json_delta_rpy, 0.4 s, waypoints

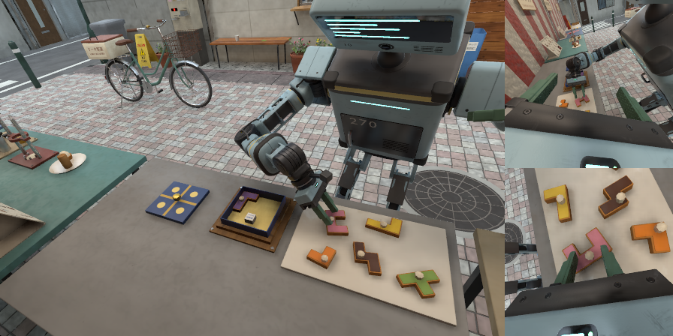R 478 -17 49, -5 60 -80, 100 8 1, 44. L 338 225 347, 11 -97 -23, -90 0 -43, 110. Camera 1006 155 651, -61 -51 -61, -57 81 -11

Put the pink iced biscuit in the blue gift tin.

{"right": {"position": {"x": -0.8, "y": 3.4, "z": -7.8}, "grip": 0.29}, "left": {"position": {"x": 0.0, "y": -0.1, "z": 0.1}}}
